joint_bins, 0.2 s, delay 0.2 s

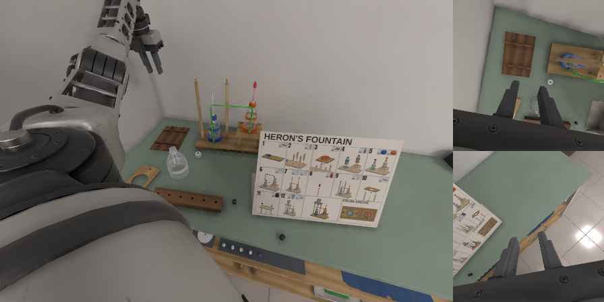R joints 70 77 -44 127 77 -90 45, 430 -319 381, 57 0 -82, 0 -100 0, 31. L joints 83 69 -26 39 40 -110 -13, 368 711 374, 15 10 -98, 53 -85 0, 31. Torso joints 472. Base. Head 45 43. Camera 98 59 570, 51 51 -69, 71 -71 0

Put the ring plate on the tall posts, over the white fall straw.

128 129 128 128 128 129 127 73 79 155 123 158 183 132 147 168 128 128 128 128 128 128
